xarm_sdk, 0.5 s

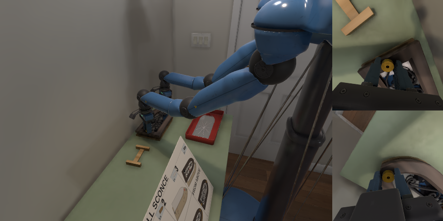R 632 -297 59, 0 0 -100, -79 62 -1, 31. L 624 -2 60, 0 0 -100, 79 -62 0, 31. Base. Camera 137 811 766, 35 -78 -53, -92 -38 -4
right.set_servo_cartesian([632.0, -296.7, 58.7, -179.7, 0.0, -128.0])
right.set_gripper_position(284)
left.set_servo_cartesian([624.1, -2.0, 60.3, 179.9, 0.1, 51.7])
left.set_gripper_position(285)
base.move(0.0, 0.0, 0.0)

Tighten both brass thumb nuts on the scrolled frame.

right.set_servo_cartesian([631.7, -296.7, 58.0, -180.1, 0.1, -68.8])
left.set_servo_cartesian([624.3, -2.1, 59.8, 179.9, 0.1, 110.9])
